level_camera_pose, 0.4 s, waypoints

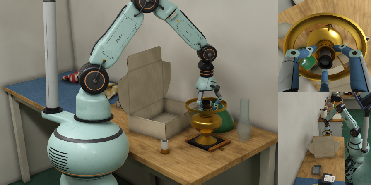R 267 638 1684, 0 100 0, -98 0 17, 51, tips 0 -32 146, 30 18 146, -29 17 146. Base. Camera 1592, -2 31 95, 100 5 0
R567660671500600500402500517051t500500500i500500500m500500500 B500500500

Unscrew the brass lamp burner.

R567659671500600500400500508037t500526489i467478482m533482482
